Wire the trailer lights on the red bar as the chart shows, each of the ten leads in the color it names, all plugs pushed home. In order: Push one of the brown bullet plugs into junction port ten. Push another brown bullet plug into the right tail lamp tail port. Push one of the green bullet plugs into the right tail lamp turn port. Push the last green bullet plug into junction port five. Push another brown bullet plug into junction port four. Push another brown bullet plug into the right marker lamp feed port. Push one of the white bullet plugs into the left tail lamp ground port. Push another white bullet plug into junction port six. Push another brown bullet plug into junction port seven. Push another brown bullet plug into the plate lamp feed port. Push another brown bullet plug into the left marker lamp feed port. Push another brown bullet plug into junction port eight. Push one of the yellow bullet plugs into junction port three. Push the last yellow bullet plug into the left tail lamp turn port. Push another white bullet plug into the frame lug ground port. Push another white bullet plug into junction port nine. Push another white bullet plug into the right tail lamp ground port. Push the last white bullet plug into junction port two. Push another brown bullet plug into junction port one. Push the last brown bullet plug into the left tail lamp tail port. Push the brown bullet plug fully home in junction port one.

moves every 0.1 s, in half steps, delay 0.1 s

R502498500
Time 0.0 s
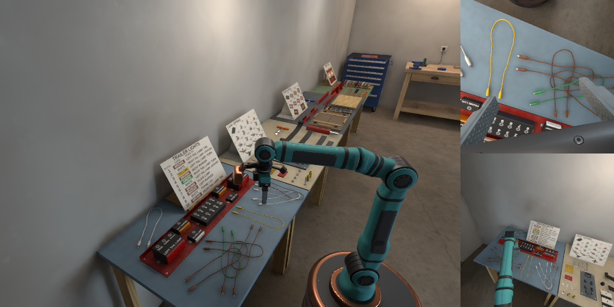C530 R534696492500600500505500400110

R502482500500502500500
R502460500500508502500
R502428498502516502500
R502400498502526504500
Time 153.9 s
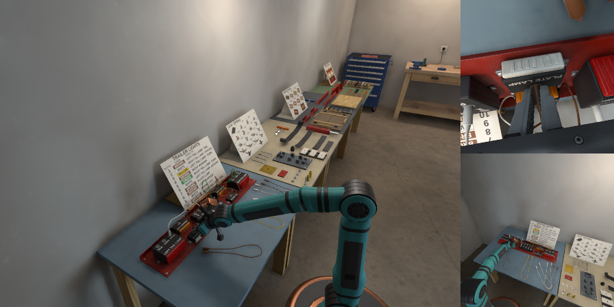C530 R451752493434569530459500409010

hold
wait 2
R502496498500500500510
hold
hold
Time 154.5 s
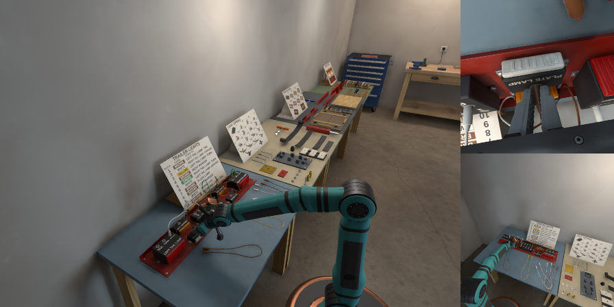C530 R451752493435570529459500409010

hold
R508488497
R517470493
R527446489496504503500
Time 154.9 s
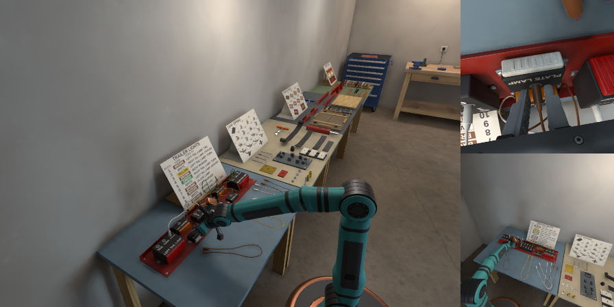C530 R452752492435570529459500409020

R534428484489510506500
R536424484473522511500
R535430482456538518500
R534438484443550521500
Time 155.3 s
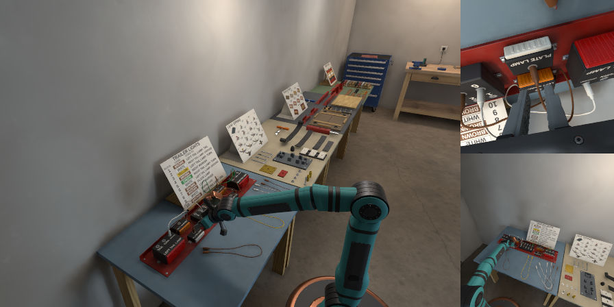C530 R457740490434570528452489413020

R532446483437556522500
R531454481435558522500
R531462479432558521500
R533468476432560521500
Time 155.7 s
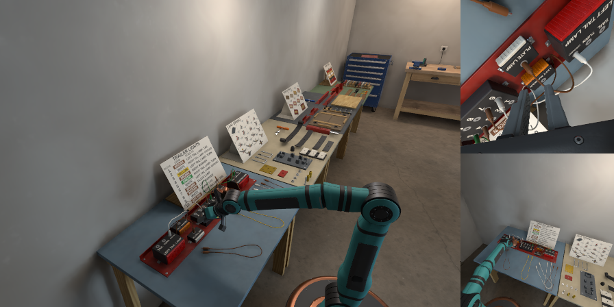C530 R463731487433571523431452446020

R534474476432558520500
R536480473432558518500
R538486474432558515500
R537492472431560514503
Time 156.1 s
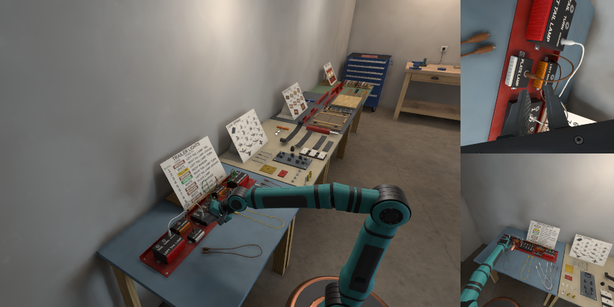C530 R468727483432571518428431498020

R537500471431560513500
R534508471431560512500
R534512471431558512500
R534518472432558510500
